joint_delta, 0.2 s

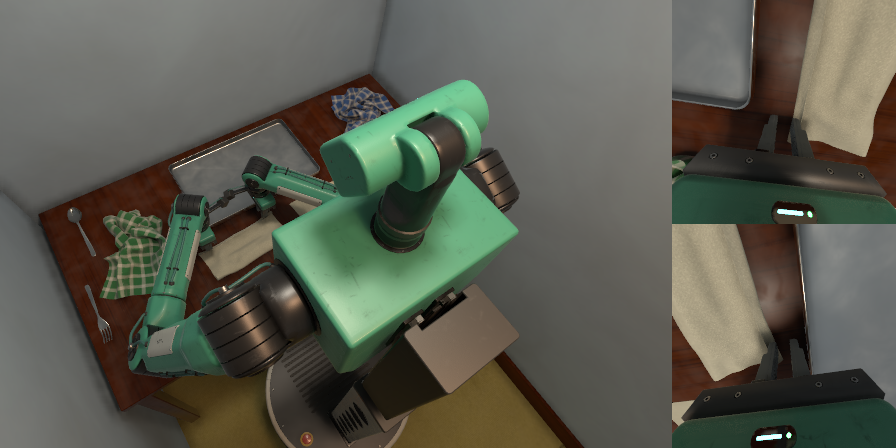R joints 25 0 -41 77 16 -96 -50, 542 -3 821, 0 0 -100, 100 0 0, 18. L joints 23 26 -43 91 35 -91 -53, 529 197 820, 0 -1 -100, -100 1 0, 20. Torso joints 808. Base. Camera -109 282 1996, 36 -34 -87, -57 -82 9

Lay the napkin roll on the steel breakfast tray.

R502500501500501498499500 L504499500498501498499500 B500500500
